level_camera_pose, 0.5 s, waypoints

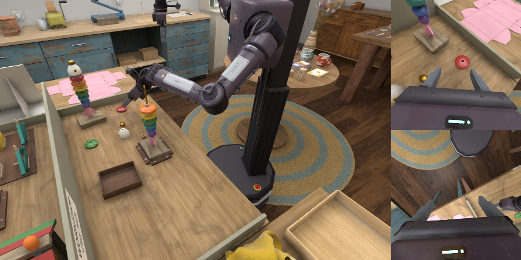R -173 318 1225, -1 100 1, 12 1 -99, 110. L -332 548 939, -68 71 16, 23 0 97, 71. Camera 626, 0 61 79, 100 0 0
R457579556499600501512501401110 L417637485432571516523500597071

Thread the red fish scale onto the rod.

L403646494431571516523500597071
